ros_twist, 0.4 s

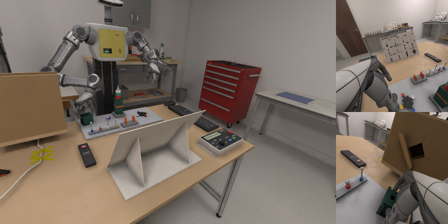R 579 -347 61, 21 5 -98, 24 -97 0, 31, tips 14 18 123, 16 83 124, 7 47 80, -11 43 71. L 596 80 244, 0 -41 -91, -100 0 0, 22, tips 15 -24 122, 17 -78 123, 7 -47 80, -11 -44 71. Base. Camera 1585 -525 557, -70 58 -42, 60 80 10

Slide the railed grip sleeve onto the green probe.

right_twist: {linear: {x: 0.000, y: 0.000, z: 0.000}, angular: {x: 0.00, y: 0.00, z: 0.00}}
right_gripper: {position: 0.027}
right_thumb: {thumb_x: 0.000, thumb_y: -0.002, thumb_z: 0.002}
right_index: {index_x: 0.001, index_y: -0.011, index_z: 0.001}
right_middle: {middle_x: 0.000, middle_y: 0.000, middle_z: 0.000}
right_ring: {ring_x: 0.000, ring_y: 0.000, ring_z: 0.000}
left_twist: {linear: {x: 0.000, y: 0.000, z: 0.000}, angular: {x: 0.00, y: 0.00, z: 0.00}}
left_gripper: {position: 0.022}
left_thumb: {thumb_x: 0.000, thumb_y: 0.000, thumb_z: 0.000}
left_index: {index_x: 0.000, index_y: 0.000, index_z: 0.000}
left_middle: {middle_x: 0.000, middle_y: 0.000, middle_z: 0.000}
left_ring: {ring_x: 0.000, ring_y: 0.000, ring_z: 0.000}
cmd_vel: {linear: {x: 0.000, y: 0.000}, angular: {z: 0.000}}
